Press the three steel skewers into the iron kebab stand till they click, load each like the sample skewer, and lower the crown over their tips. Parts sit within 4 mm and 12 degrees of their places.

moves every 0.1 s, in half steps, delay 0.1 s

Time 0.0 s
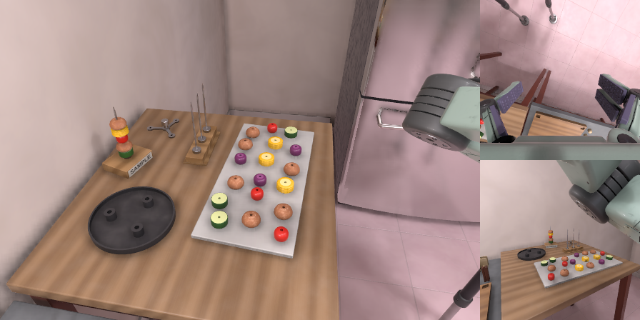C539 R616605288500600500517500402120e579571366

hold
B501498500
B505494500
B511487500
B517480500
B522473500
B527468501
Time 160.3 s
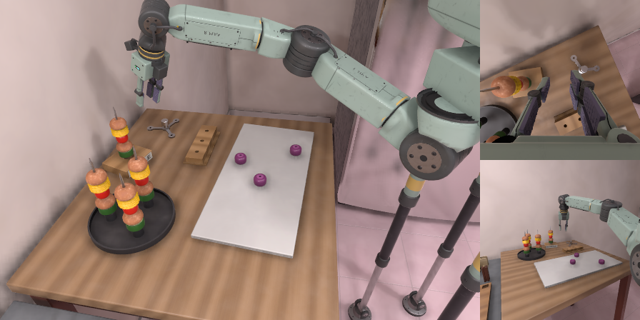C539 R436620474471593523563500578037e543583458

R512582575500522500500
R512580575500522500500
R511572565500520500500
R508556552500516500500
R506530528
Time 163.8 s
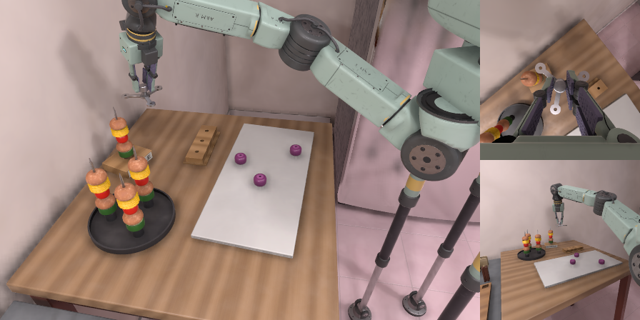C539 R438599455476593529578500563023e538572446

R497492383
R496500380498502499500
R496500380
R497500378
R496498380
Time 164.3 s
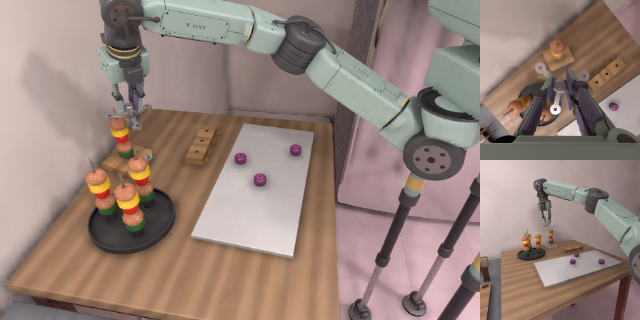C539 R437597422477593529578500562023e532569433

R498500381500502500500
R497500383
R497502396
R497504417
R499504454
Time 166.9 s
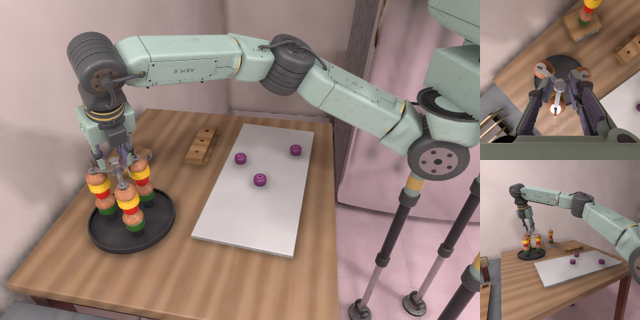C539 R436608392477593530579500561034e525573420

R519422474
R524432468
R524452468
R515478481
hold
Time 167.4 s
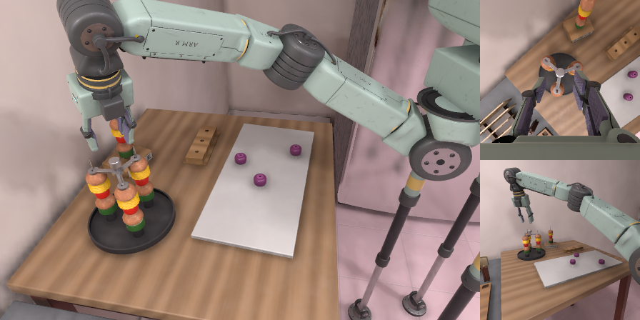C539 R441591385477593530579500561050e527566412

R500502500
R500500500
hold
hold
hold
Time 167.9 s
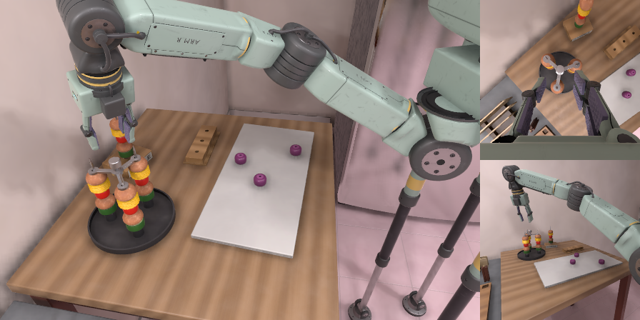C539 R441591385477593530579500561050e527566411

hold
hold
hold
hold
hold
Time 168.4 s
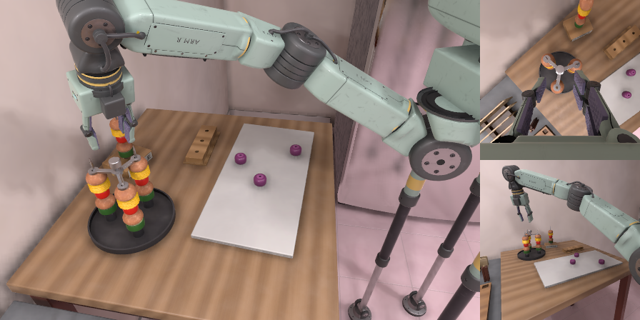C539 R441591385477593530579500561050e527566411

done
